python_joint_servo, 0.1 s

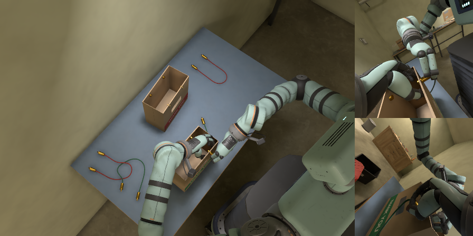R joints 57 27 -52 123 74 -65 12, 342 115 163, 16 38 -91, -9 93 37, 0, tips 16 33 90, 17 41 90, 5 38 53. L joints 51 65 -40 117 136 -71 -6, 378 115 174, -30 -26 -92, -18 96 -21, 33, tips 14 -16 104, 18 -62 105, 3 -61 105. Torso joints 233. Base. Camera 186 440 1310, 28 -27 -92, -68 -73 0
right.servo_j([0.995, 0.466, -0.911, 2.141, 1.292, -1.135, 0.212])
right.gripper.move(0.000)
right.move_thumb(0.016, 0.033, 0.090)
right.move_index(0.017, 0.041, 0.090)
right.move_middle(0.005, 0.038, 0.053)
left.servo_j([0.898, 1.138, -0.706, 2.040, 2.372, -1.244, -0.104])
left.gripper.move(0.033)
left.move_thumb(0.014, -0.016, 0.104)
left.move_index(0.018, -0.062, 0.105)
left.move_middle(0.003, -0.061, 0.105)
torso.move(0.233)
base.move(0.000, 0.000, 0.000)

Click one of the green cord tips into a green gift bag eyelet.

right.servo_j([0.996, 0.467, -0.910, 2.137, 1.295, -1.134, 0.208])
right.move_thumb(0.016, 0.044, 0.084)
right.move_index(0.018, 0.032, 0.084)
right.move_middle(0.005, 0.037, 0.053)
left.servo_j([0.921, 1.115, -0.720, 2.006, 2.429, -1.312, -0.138])
left.gripper.move(0.039)
left.move_thumb(0.025, -0.009, 0.104)
left.move_index(0.021, -0.059, 0.105)
left.move_middle(0.004, -0.061, 0.105)
